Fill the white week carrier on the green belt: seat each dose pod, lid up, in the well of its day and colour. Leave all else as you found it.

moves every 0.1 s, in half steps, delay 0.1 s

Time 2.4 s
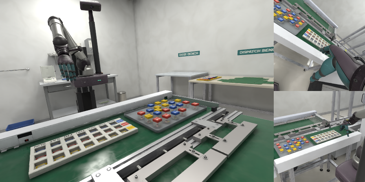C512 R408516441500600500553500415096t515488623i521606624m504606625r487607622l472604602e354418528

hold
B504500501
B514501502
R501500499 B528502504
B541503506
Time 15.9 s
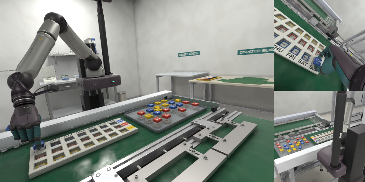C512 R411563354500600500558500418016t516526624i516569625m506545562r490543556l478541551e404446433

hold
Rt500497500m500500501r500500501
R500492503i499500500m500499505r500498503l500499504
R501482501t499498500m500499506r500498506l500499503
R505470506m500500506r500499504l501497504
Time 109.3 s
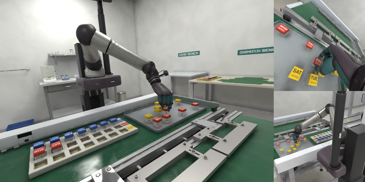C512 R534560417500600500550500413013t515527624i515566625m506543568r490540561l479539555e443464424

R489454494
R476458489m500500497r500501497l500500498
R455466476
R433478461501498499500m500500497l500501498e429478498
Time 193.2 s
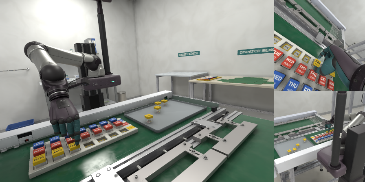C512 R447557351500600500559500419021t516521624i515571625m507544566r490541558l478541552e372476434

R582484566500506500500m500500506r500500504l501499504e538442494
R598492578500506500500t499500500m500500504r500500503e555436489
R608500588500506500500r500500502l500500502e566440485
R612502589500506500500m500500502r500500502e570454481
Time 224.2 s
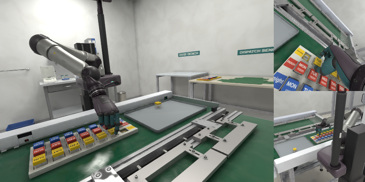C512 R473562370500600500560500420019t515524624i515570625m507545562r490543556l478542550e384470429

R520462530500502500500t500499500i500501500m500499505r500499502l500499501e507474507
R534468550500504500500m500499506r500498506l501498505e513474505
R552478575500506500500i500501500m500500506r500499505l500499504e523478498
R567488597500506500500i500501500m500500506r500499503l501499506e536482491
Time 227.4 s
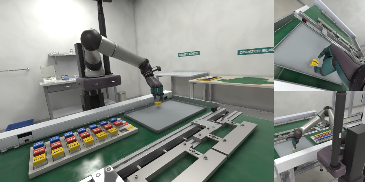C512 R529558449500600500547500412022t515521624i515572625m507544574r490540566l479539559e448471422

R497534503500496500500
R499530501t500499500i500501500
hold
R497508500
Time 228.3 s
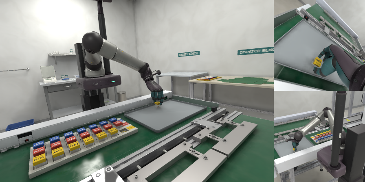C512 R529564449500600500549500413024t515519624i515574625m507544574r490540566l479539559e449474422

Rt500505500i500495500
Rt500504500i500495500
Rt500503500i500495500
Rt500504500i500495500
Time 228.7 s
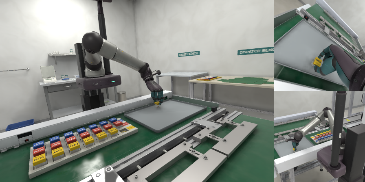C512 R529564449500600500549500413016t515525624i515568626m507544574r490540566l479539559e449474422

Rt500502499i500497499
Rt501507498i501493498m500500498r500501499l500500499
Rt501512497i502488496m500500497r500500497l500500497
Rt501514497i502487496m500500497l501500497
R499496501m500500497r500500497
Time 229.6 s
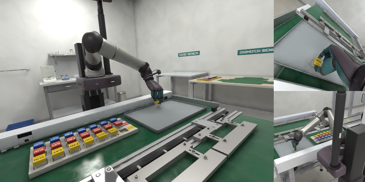C512 R529562449500600500549500413014t515526624i516566625m507544568r491540560l479539555e448473422

R493454493500498500500e477474502
R485458481m500500497r499501498l500501498e466474499
R470468460500498500500e441476493
R458478438500496500500e421480489
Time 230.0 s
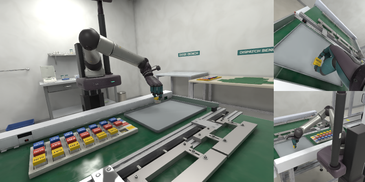C512 R527554447500600500549500413014t515526624i515566625m507544564r490540557l479540552e443469422

R442488412500496500500m500501499r500502499l500501499e396484489
R429494393500496500500e379488491
R421498382500496500500e371490498
R419500376500496500500e373492505
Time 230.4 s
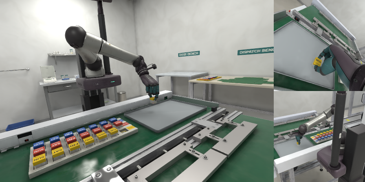C512 R517553431500600500551500414015t515526624i515565625m507545563r490542556l478541551e423466420

R419502376499496499500e382496512
R420502377499496499500e392498517
R420500377e400500520
R420500377500496500500e413502522
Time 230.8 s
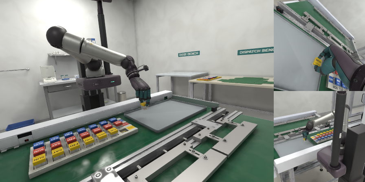C512 R503553409500600500553500415015t515526624i515565625m507545563r490542556l478541551e403465423

R420500377500496500500e424504522
R423502380500496500500e436506519
R431500392499496499500e450506517
R443500411499496499500e461510512
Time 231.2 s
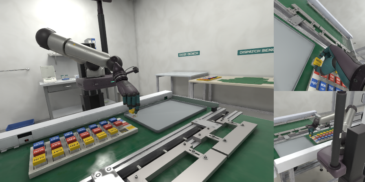C512 R490553388500600500556500417015t515526624i515565625m507545563r490542556l478541551e391466427

R457498437e474510508
R471498458
R486498480
hold
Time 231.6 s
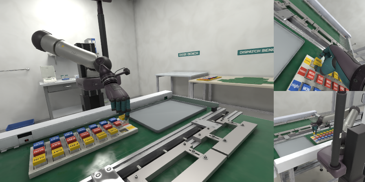C512 R482553377500600500557500418015t515526624i515565625m507545563r490542556l478541551e388467428

hold
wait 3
R501498504
hold
R501498504500498500500
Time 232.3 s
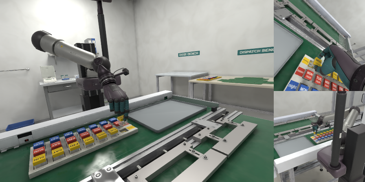C512 R482554376500600500557500418015t515526624i515565625m507545563r490542556l478541551e388467428

hold
hold
hold
R499512501500498500500
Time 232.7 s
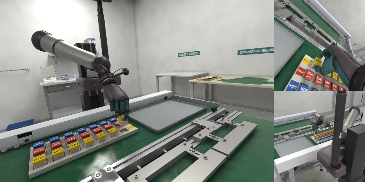C512 R482554376500600500557500418015t515526624i515565625m507545563r490542556l478541551e388467428

R500526500500496500500
R500536500500494500500
R500536500500494500500
R499532501
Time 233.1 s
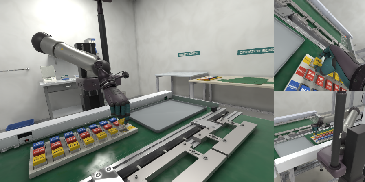C512 R482559376500600500560500420015t515526624i515565625m507545563r490542556l478541551e388470426

R500526503
R500520503
R500514503
hold
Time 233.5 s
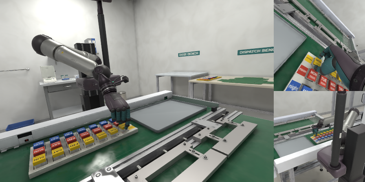C512 R482563376500600500560500420015t515526624i515565625m507545563r490542556l478541551e389473426

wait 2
Rt501507499i501494499
R499500501t501500500i500499500
Rt500498500i500502500
Rt500497500i500503500
hold
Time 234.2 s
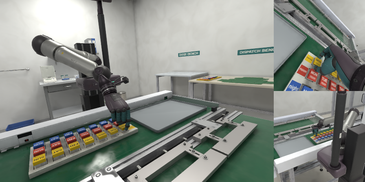C512 R482563376500600500560500420017t515524624i515568625m507545563r490542556l478541551e389473425

R500500503
R500494503t500498500e497504500
R501484501
R501470501t500497500
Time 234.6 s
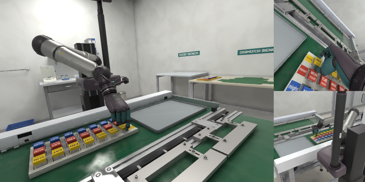C512 R482563376500600500560500420019t515523624i515569625m507545563r490542556l478541551e388473426

R500456503t500499500m500499502r500499501l500499501
R500456503i500501500m500499505r500497503l500499504
R500470503i500502500m500498507r500499506l500499503
Rm499499507r500499504l501499506
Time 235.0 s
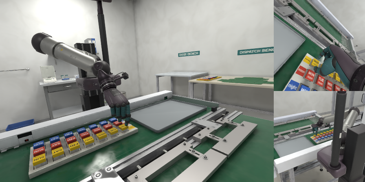C512 R483557376500600500560500420020t515521624i515570625m507544567r490540559l478540554e388469427

Rm499500506r500500503l501499504
Rr500500502l501499504
Rr500500502
R497490506t500488500i500513500r500500502l500500501
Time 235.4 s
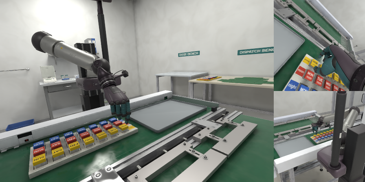C512 R483556376500600500560500420021t515521624i515572625m506543573r490540563l479539559e388468427

R493474513t500483500i500518500r500500502
R482452525e478470523
R471430542500502500500e463454540
R456412561r500500501e452436559
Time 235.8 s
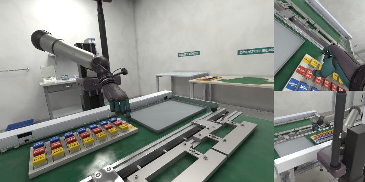C512 R480549380500600500560500420046t515505624i515589625m506544574r490540565l479539559e385464431

R444398578500502500500e441422580
R441408583e440426587
R445434579501502501500e448444579
R457462562501502501500e461464561
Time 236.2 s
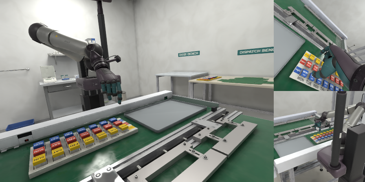C512 R472534391501600500559499419047t515504624i515589625m506544574r490540566l479539559e375451445

R472480543
R482490525
hold
R497498506
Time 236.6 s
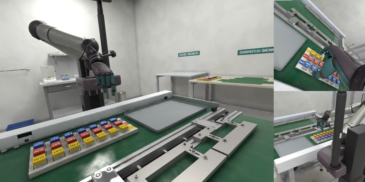C512 R467531398500600500558500419047t515504624i515589625m506544574r490540566l479539559e371448451

hold
R500498503
hold
hold
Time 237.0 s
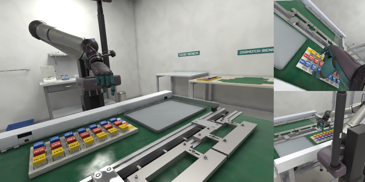C512 R466531398500600500558500419047t515504624i515589625m506544574r490540566l479539559e371448451

hold
hold
hold
hold
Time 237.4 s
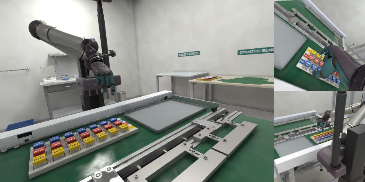C512 R466531398500600500558500419047t515504624i515589625m506544574r490540566l479539559e371448451

done
